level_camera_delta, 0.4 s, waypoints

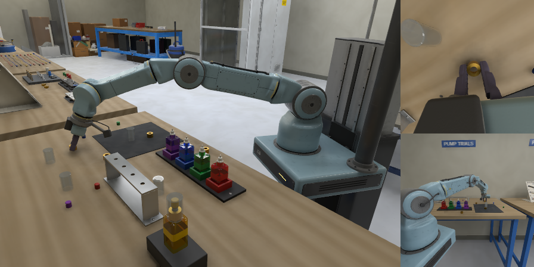R -424 424 857, -38 92 -13, -33 0 95, 22. Base. Camera 448, 1 40 92, 100 -2 0

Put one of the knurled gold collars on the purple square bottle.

R596445494500452500490 B500500500
